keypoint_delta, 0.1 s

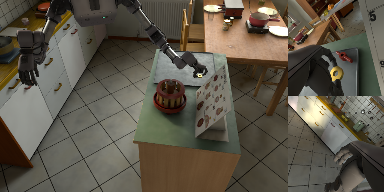R -609 761 986, 0 100 0, 10 0 -99, 60, tips 15 9 125, 24 84 126, 5 84 125, -14 84 121, -36 84 110. L 377 1049 1346, 4 100 1, -90 4 -44, 18, tips 15 -23 108, 23 -68 110, 5 -44 63, -12 -42 56, -28 -40 51. Base. Camera 1929, -2 67 74, 100 3 0

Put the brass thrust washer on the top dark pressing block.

R500500500501500495500500504t500500500i500500500m500499500r500499500l500500500 L466461470513498508488500489t501495499i500504498m500500500r500500500l500500500 B500500500
